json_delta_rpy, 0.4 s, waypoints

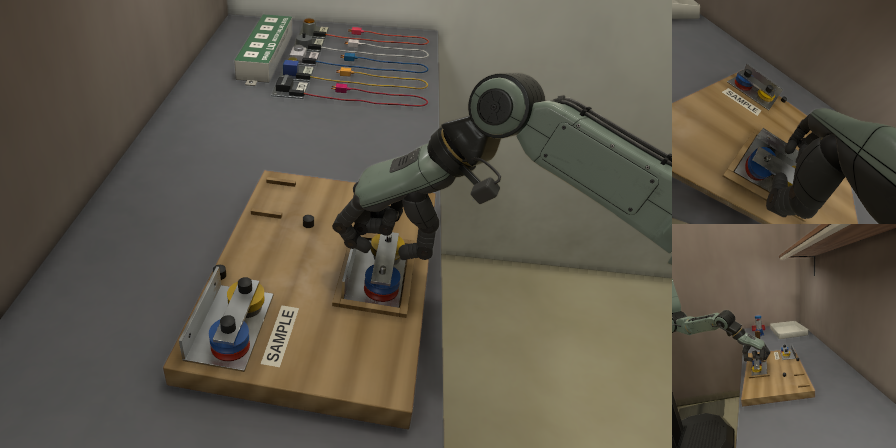R 498 -231 79, -2 3 -100, 99 -17 -2, 22, tips 22 28 130, 23 83 130, 8 53 83, -13 48 75. Base. Camera 543 410 633, 3 -78 -62, -100 -6 3

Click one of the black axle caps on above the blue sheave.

{"arm": {"position": {"x": 0.1, "y": -0.2, "z": 29.0}, "grip": 0.18, "thumb": {"thumb_x": 0.0, "thumb_y": 1.3, "thumb_z": -0.8}, "index": {"index_x": -0.2, "index_y": 0.6, "index_z": -0.1}, "middle": {"middle_x": 0.0, "middle_y": -1.1, "middle_z": 5.6}, "ring": {"ring_x": 0.0, "ring_y": 1.2, "ring_z": 3.4}}, "base": {"forward": 0.2, "left": 0.0, "turn_left": 0.0}}
